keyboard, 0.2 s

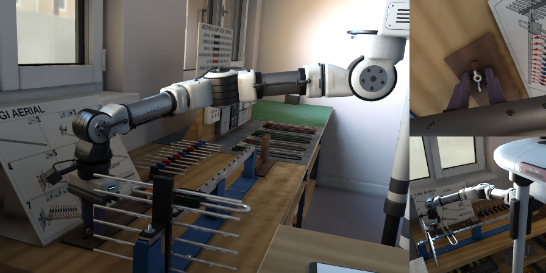R -215 389 805, 0 100 1, -80 0 60, 26. Base. Camera 410, 1 21 98, 100 -6 0

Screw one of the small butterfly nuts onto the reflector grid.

> x26
